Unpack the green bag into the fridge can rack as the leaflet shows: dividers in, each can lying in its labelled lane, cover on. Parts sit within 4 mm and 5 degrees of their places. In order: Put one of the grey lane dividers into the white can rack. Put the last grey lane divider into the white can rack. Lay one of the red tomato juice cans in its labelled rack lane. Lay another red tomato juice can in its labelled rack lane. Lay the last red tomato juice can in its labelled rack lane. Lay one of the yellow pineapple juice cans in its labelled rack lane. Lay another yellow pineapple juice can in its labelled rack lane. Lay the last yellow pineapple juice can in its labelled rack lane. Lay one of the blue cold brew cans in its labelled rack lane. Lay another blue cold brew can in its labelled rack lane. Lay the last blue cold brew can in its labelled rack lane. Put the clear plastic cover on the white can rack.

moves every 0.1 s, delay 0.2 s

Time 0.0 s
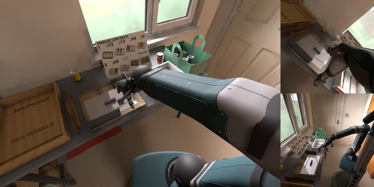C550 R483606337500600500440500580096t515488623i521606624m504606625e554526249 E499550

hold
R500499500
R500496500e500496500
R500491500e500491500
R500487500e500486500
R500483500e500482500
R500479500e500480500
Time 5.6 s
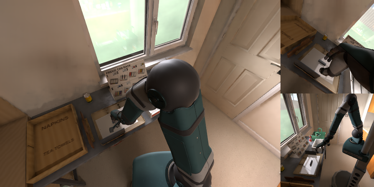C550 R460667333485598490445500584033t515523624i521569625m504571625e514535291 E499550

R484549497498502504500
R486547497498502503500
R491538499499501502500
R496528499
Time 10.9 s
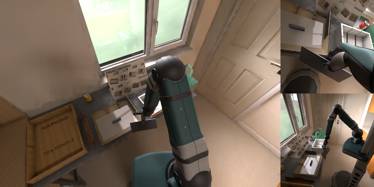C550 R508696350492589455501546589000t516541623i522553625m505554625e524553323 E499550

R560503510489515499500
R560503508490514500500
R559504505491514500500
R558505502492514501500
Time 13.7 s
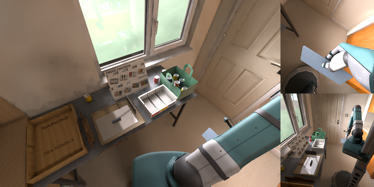C550 R635691316452587491584549522000t515541623i520553625m503553625e600553292 E499550

R537488457504515489500
R537488456503515489500
R537488456503515489500
R536488456503515488500
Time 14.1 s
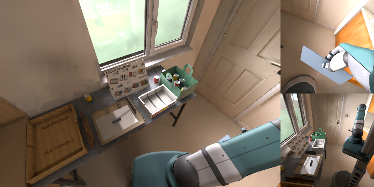C550 R651686299466594507594534504000t515541623i520553625m503553625e602550279 E499550

R536488456503514488500
R536488456502514488500
R536488456502513488500
R535488457502513487500
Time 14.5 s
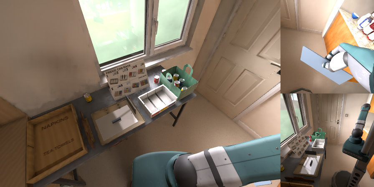C550 R668681282484597518597519484000t515541623i520553625m503553625e603549269 E499550

R534489458502512487500
R533489459502511488500
R527491467501508490500
R519494476500506493500
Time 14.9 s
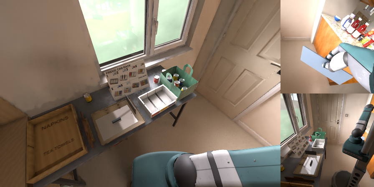C550 R684676264505597523594503466000t515541623i520553625m503553625e605551261 E499550

R510496486500503496500
hold
hold
hold
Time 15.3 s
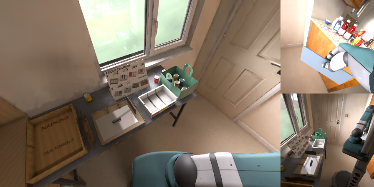C550 R693674254517596523590494458000t515541623i520553625m503553625e607553256 E499550

B500500502
R500500500t503532483 B500500507
B500500515
B500500523
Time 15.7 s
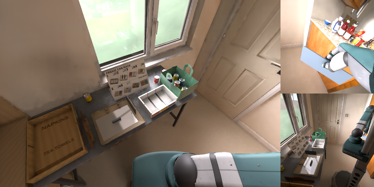C550 R693674254517596523590494458000t515541623i520553625m503553625e607553256 E499550

B500500531
R500500501 B500500538
B500500545
B500500552
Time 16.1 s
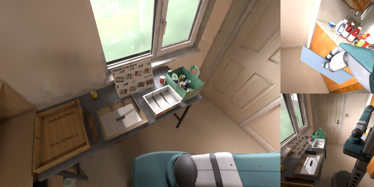C550 R693674254517596523590494458000t515541623i520553625m503553625e607553255 E499550

B500500558
B500500563
R500499501 B500500568
B500500573
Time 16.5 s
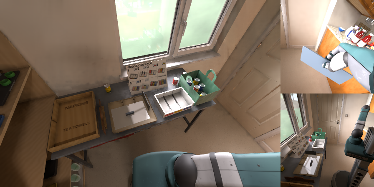C550 R693674254517596523590494458000t515541623i520553625m503553625e607553255 E499550

B500500576
B500500579
B500500582
B500500583
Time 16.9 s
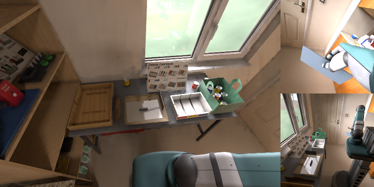C550 R693674254517596523590494458000t515541623i520553625m503553625e607553254 E499550

Rt503532483i499475486 B500500584
B500500585
B500500584
B500500582
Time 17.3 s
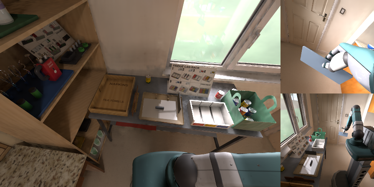C550 R693674254517596523590494458000t515541623i520553625m503553625e607553254 E499550

B500500580
B500500577
B500500574
B500500569
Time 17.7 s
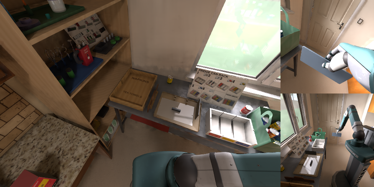C550 R693674254517596523590494458000t515541623i521553625m503553625e607553254 E499550

B500500564
B500500559
B500500553
B500500546
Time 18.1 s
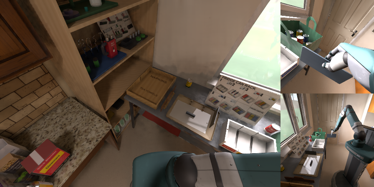C550 R693674254517596523590494458000t515541623i521553625m503553625e607553255 E499550

R499500500 B500500539
B500500532
R500499499 B500500525
B500500517
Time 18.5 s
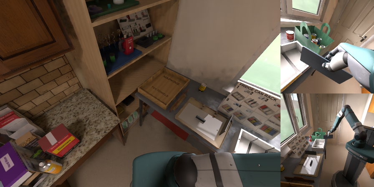C550 R693674254517596523590494458000t515541623i521553625m503553625e607553255 E499550

R500500499 B500500509
B503500501
B510500495
B521500489
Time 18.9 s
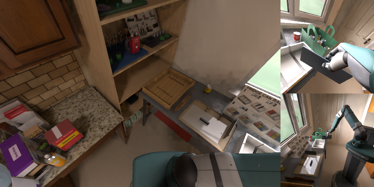C550 R693674254517596523590494458000t515541623i521553625m503553625e607553256 E499550

B532499483
B542499478
B551499476
R500500500 B558499473
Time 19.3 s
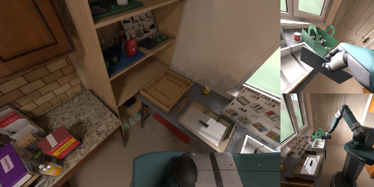C550 R693674254517596523590494458000t515541623i521553625m503553625e607553255 E499550

B562498469
Rt502532483m502486492 B566498467
B567498467
B566498468
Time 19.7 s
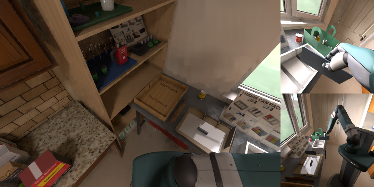C550 R693674254517596523590494458000t515541623i521553625m503553625e607553253 E499550

Rm498488493 B563498469
B558498472
B552499475
Rt503532483m500486492 B544499480
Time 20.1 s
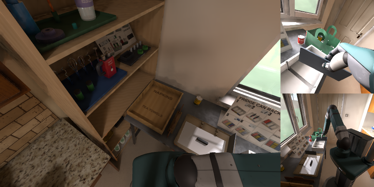C550 R693674254517596523590494458000t514540624i521552625m506553625e607553253 E499550

B534499484
R500499499 B523499489
B512500495
hold
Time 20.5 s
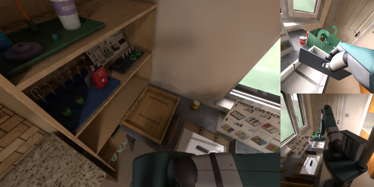C550 R693674253517596523590494458000t514540623i521552625m506554625e607553254 E499550

hold
hold
hold
Rt504532483 B500500500
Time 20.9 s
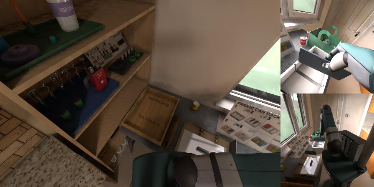C550 R693674254517596523590494458000t514540623i521552625m506554625e607553256 E499550

E491501
E467505
E433511
E400516
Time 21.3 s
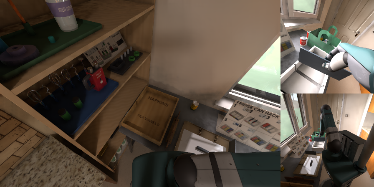C550 R693674257517596523591494459000t514540623i521552625m506554625e607553258 E498550

E377520
Rt505532483 E368521
E375520
E397516
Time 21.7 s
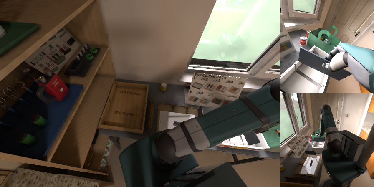C554 R666672334506596528600494500000t514540623i521552625m506554625e587552300 E474554

E432511
hold
hold
hold
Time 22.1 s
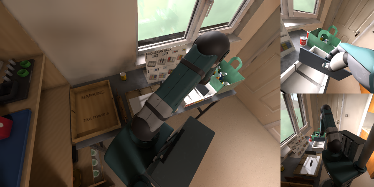C557 R610671394494596528591494541000t515540624i521552625m506553625e552551330 E450558

hold
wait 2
Rt506532483i498477487m499485491
B500500505
B500500517
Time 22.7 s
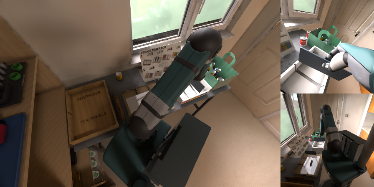C558 R605671397493596528590494543000t515540624i521552625m506553625e549551332 E448558

Rm502487493 B500500533
R499500500 B500500547
B500500558
R499499501 B500500566
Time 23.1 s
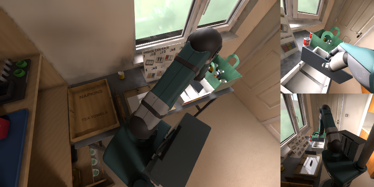C558 R605671397493596528590494543000t515540624i521552625m501552624e549551332 E448558

B500500571
B500500572
B500500569
B500500563
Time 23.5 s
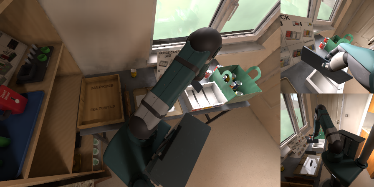C558 R605671398493596528590494544000t516540624i521552625m501552624e549551332 E448558

B500500553
R500500499 B500500541
Rt504533483i498476487 B500500526
B501500511
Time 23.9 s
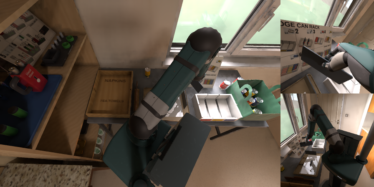C558 R605671397493596528590494544000t516540624i521552625m501552624e549551332 E448558

R501500500 B510500501
B525500498
B536500499
B538500500
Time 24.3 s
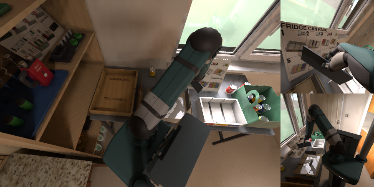C558 R605671397493596528590494543000t515540624i520553625m501552624e548551332 E448558

B529500500
B513500499
B502500491
B499500477
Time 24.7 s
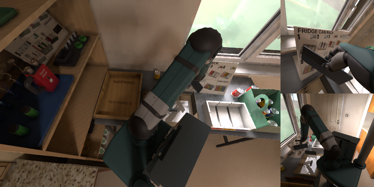C558 R606671397494596528590493543000t515540624i520553625m501552624e550551331 E448558

R500499499 B499500461
Rt503533482 B500500449
R501500499 B500500439
B500500431
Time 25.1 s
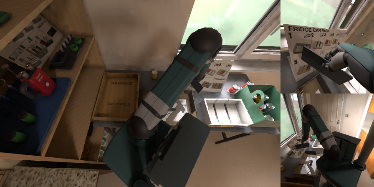C558 R605671397493596528590494543000t515540624i520553625m501552624e549551332 E448558

B500500427
B500500427
B500500431
B500500438
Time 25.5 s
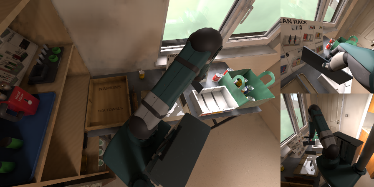C558 R605671397493596528590494543000t515540624i520553625m501552624e549551332 E448558

B500500447
B500500460
B500500475
R499499500 B500500489
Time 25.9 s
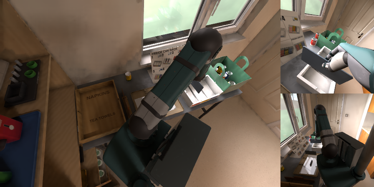C558 R605671397493596528590494543000t515540624i520553625m501552624e549551332 E448558

R499499501
hold
hold
Rt502533483i499475486m504487493
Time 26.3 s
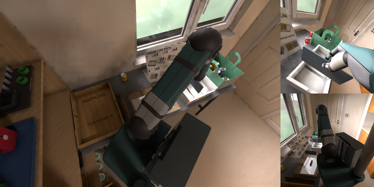C558 R605671397493596528590494543000t515540624i520553625m501552624e549551332 E448558

hold
hold
R508500505
R519501511500501499500
R530502518
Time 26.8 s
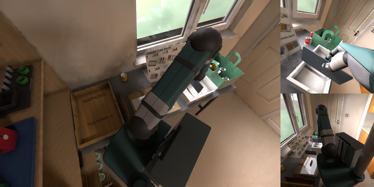C558 R605671397493596528590494543000t514540624i520552625m501551625e549551332 E448558

R538502523501501499500
R542504524501502498500
R542509522502502498500
R536517517501501498500
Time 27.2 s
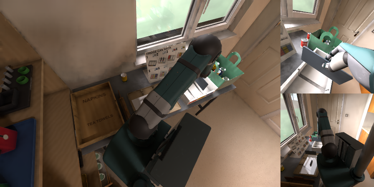C558 R619672406495596528590493542000t514540624i520552625m501551625e554558335 E448558

R528525512501501497500
R516526506
R506522502
R501512500
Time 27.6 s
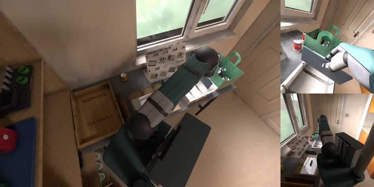C558 R632681413497596529591490540000t514540624i520552625m501551625e561572339 E448558

R500505499
hold
hold
R500505499
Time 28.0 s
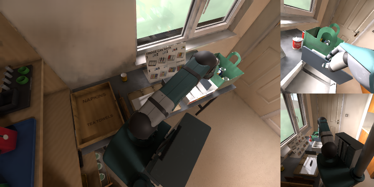C558 R633685414498595530591489540000t514540624i520552625m501551625e563578340 E448558

R500510498
R501513499
R501512500t501534482m504487492
R500508500
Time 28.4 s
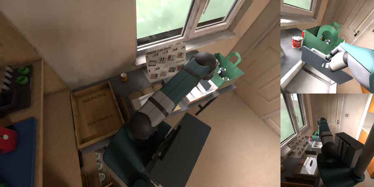C558 R634688413498595530591489540000t514540624i520552625m501551625e563579341 E448558

hold
hold
R500500499
R500499499
R500495499
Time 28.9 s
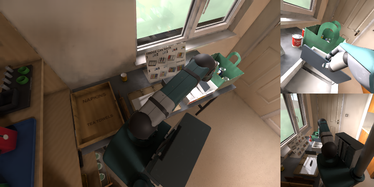C558 R634691413498595530591489540000t514540624i520552625m501552625e564582341 E448558

R501491499
R501489499
R500489499
R500492500
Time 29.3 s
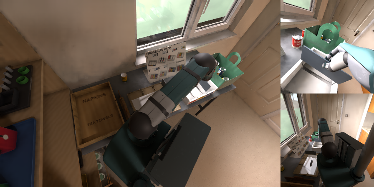C558 R634689413498595530591489540000t514540624i520552625m501552625e564580341 E448558

hold
hold
hold
R501505501499499500500
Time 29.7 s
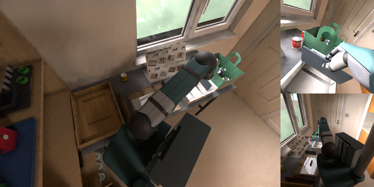C558 R634686413498595530591489540000t514540624i520552625m501552625e563578340 E448558

R501509501
R501512501
R500511500
R500507500
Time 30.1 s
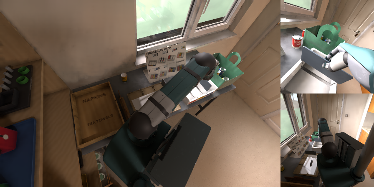C558 R634689413498596529591489541000t514540624i520552625m501552625e564580341 E448558

R500502500
hold
hold
R501495499m504486491
R501491499
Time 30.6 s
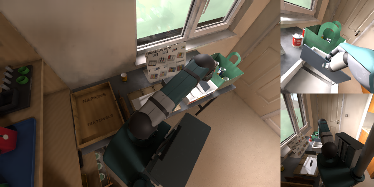C558 R634691414498596529591489541000t514540624i520552625m501552625e564582342 E448558

R501488499
R501489499
R500492499m503487492
hold
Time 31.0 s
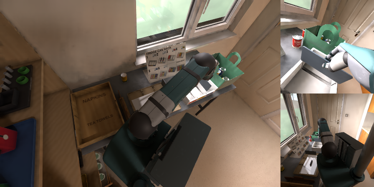C558 R634688414498596529591489541000t514540624i520552625m502552625e564580341 E448558

R500500500
Rm504486491
R500501500
R499505499500500501500
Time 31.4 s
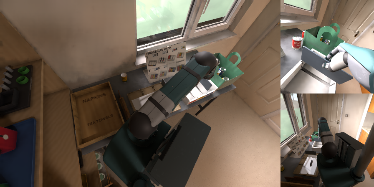C558 R634686413498596529591489541000t514540624i520552625m501552624e563579341 E448558

R499509499500501501500m502488493
R500511500
R500510500
R500507500m500488494
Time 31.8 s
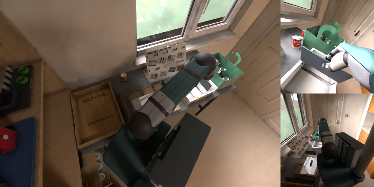C558 R634688413497596529591490540000t514540624i520552625m504552625e564580341 E448558

hold
hold
Rm503484490
R500499499
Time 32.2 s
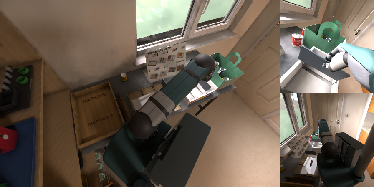C558 R634691414497596529591490540000t513540624i520552624m502553625e564582342 E448558

R500495499
R501491500m501487493
R501488500m500488494
R500489499t503534482i499477487m499489495
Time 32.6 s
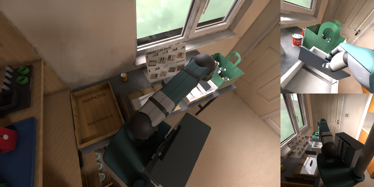C558 R634690413497596529591490540000t513540624i520551624m505553625e564582341 E448558

R500493499m497490495
Rt505533482m499487493
hold
Rm500485492
